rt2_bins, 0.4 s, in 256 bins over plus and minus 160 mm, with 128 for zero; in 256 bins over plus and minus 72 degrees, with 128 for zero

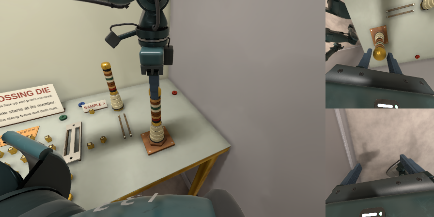R -32 -372 320, -19 -5 -98, -81 58 13, 110. L 390 164 1067, 0 0 -100, 94 34 0, 44. Base. Head 21 42. Camera 107 30 1275, 69 27 -67, 36 -93 0

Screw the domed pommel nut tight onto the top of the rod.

0 128 128 128 128 128 128 0 128 128 128 128 128 127 190 128 128 128 128 128
